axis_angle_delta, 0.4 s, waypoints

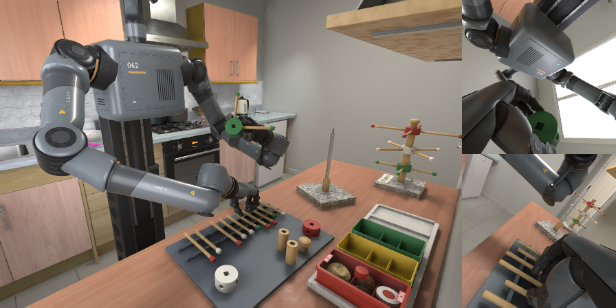R 459 94 68, -3 25 -97, 19 95 24, 22, tips 17 27 123, 25 66 124, 6 66 124, -13 40 66. L 397 113 330, 23 -95 23, 85 8 -53, 46, tips 17 -14 124, 26 -77 125, 6 -76 124, -14 -43 56. Base. Camera 872 -457 474, -62 72 -30, 76 65 0

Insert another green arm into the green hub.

right position: -0.1 0.4 -1.7; rotation: -0.62 -0.73 0.28 5.3; gripper: 2.2; thumb: 0.0 0.0 0.0; index: 0.0 0.1 0.0; middle: 0.0 0.1 0.0; ring: 0.0 0.0 0.0
left position: 0.3 0.4 0.3; rotation: 0.30 -0.79 0.54 16.6; gripper: 3.1; thumb: 0.5 -4.2 -1.3; index: -0.1 2.2 -0.5; middle: -0.1 2.2 -0.8; ring: 0.0 0.0 0.0
base: 0.0 0.0 0.0
